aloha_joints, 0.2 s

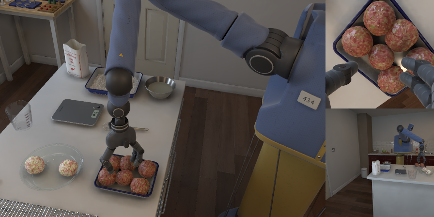R joints -21 111 -3 125 -54 4 -26, 512 -553 1006, 5 8 -100, -90 43 -1, 75, tips 0 -50 177, 15 47 178, -15 48 178. Torso joints 806. Base. Camera 1088 -60 1890, -67 -40 -62, -55 83 6
[-0.359, 1.940, -0.054, 2.178, -0.941, 0.077, -0.446, 0.49, 0.000, -0.050, 0.177, 0.015, 0.047, 0.178, -0.015, 0.048, 0.178, 0.806, 0.000, 0.000, 0.000]

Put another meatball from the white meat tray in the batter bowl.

[-0.345, 1.927, -0.067, 2.171, -0.937, 0.089, -0.459, 0.49, 0.000, -0.050, 0.177, 0.015, 0.048, 0.178, -0.015, 0.048, 0.178, 0.806, 0.000, 0.000, 0.000]
